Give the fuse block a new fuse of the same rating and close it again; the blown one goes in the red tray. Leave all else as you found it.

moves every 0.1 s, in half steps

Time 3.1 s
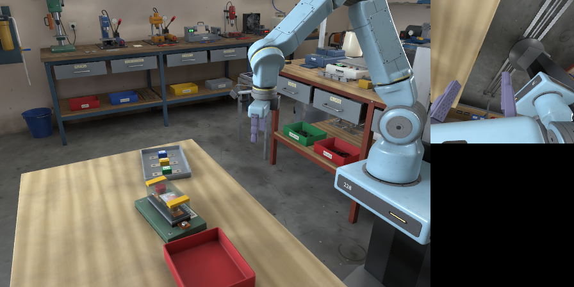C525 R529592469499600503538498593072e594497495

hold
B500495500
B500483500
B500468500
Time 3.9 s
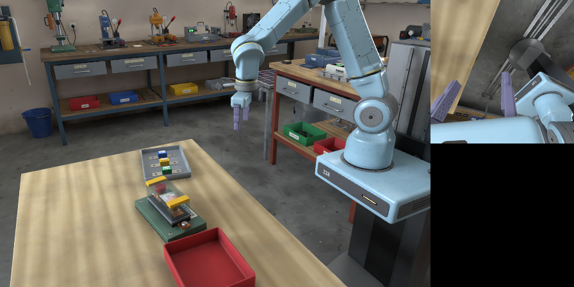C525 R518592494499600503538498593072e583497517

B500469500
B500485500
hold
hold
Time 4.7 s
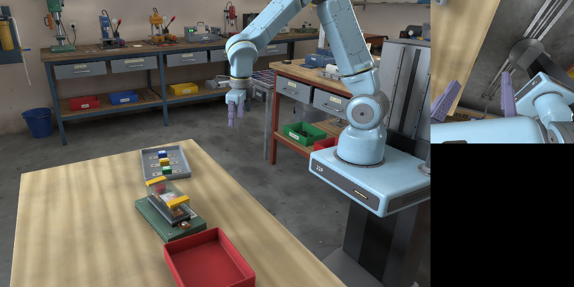C525 R515592498498600503538498592072e580497524

R469506456505510512500
R457510435508516517500
R448512422509518519500
R443512417510518522500
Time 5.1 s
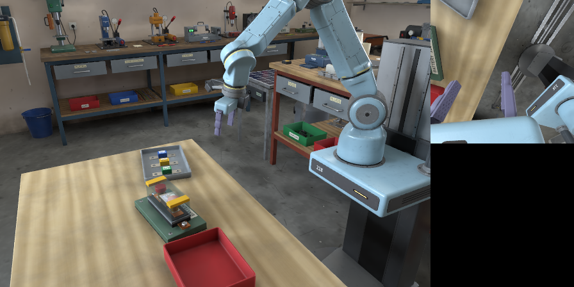C525 R505594483486599510549498587072e572499517

R442514414512520522500
R443512417512520522500
R443512417513520520500
R445512417513520520500
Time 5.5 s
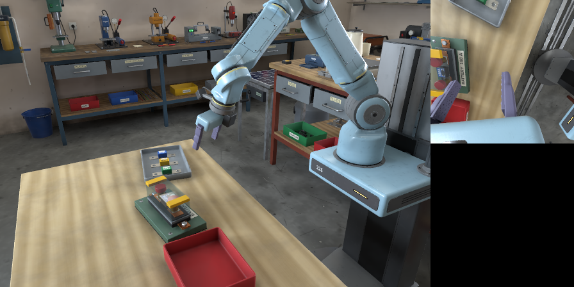C525 R492597465474594523562498578072e561505501

R444512415515520521500
R443512417515520519500
R443512417518520518500
R445512419518520518500
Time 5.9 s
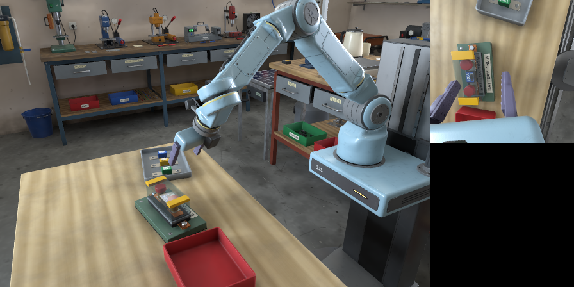C525 R480600447466586538574499568072e551517481

R448510422516520515500e467578407
R458508438513516512500e474570424
R471508458510510509500
R487502480
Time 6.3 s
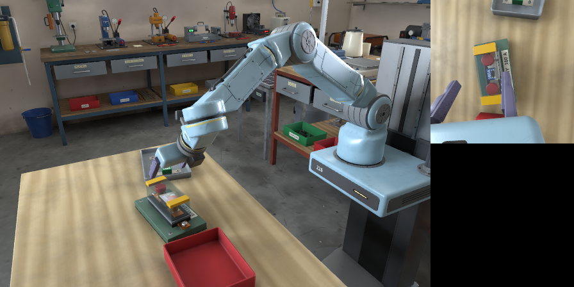C525 R472601434464579549581500559072e546531464

R495500494502502501500
hold
R500502500
hold
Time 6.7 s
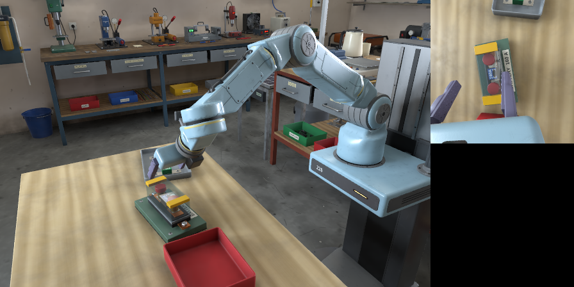C525 R472601434464579550581500559072e545533463

hold
R496520505
R493540508
R491556510500502500500
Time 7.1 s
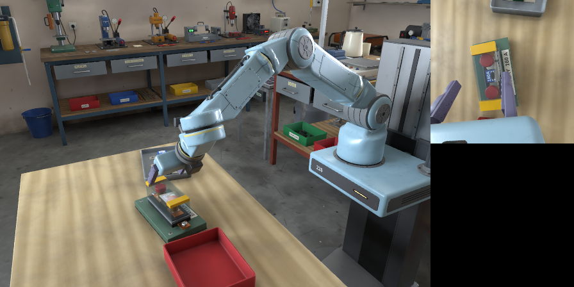C525 R471607435464579550581500559072e544534463

R491560508
R493556504
R496544499
R495530494
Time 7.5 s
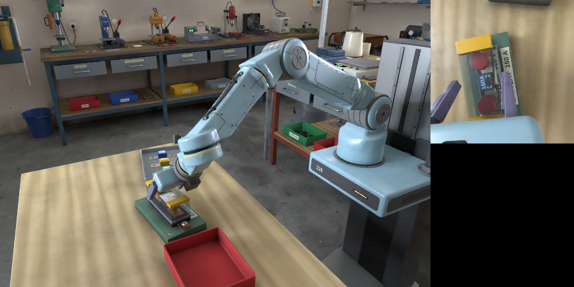C525 R470618436465579550581500558072e541540462

R493520494
R495510496
hold
hold
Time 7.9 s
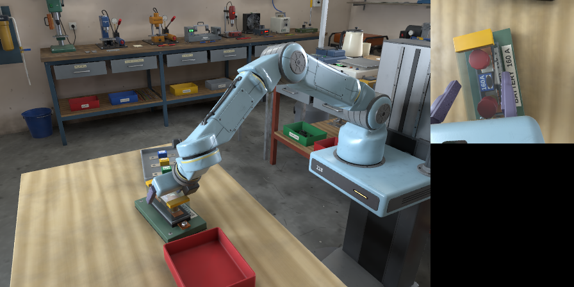C525 R469620435464579550581500558072e540543461

R500500500500502500460
R500500500500502500460
R500500500500500500460
R500500500500500500460
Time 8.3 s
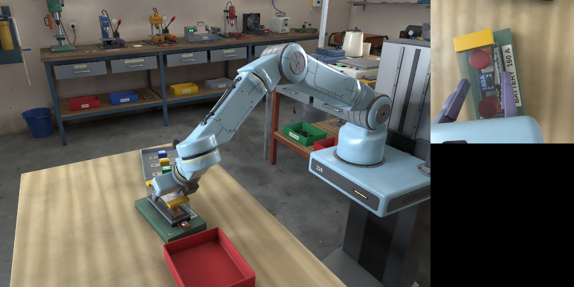C525 R468620435465579550582500558054e540543460

R500500500500500500460
R503500503500500500490
R503500503500500500490
R503500503500500500490
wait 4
R503490503
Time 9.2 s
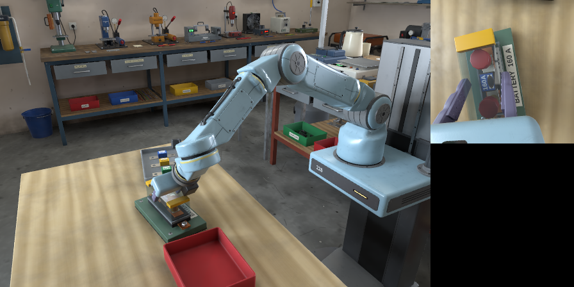C525 R468620435465579550582500558053e540543460

R503482503
R503474503
R502474501
R498468499
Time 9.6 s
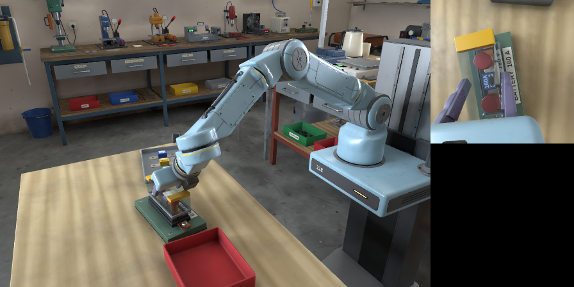C525 R469616435465579550582500558053e541541461

R500454500e506482508
R500452500
R500460500
R501478498
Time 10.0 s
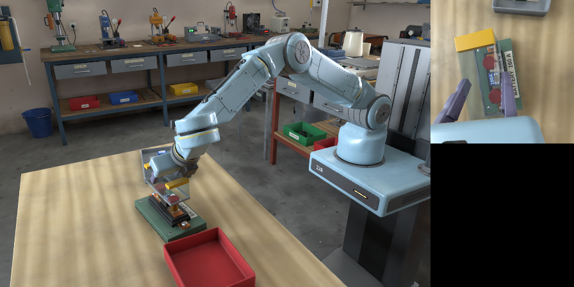C525 R469607435465579550582500558053e543537462

R500492500
hold
hold
R525498514
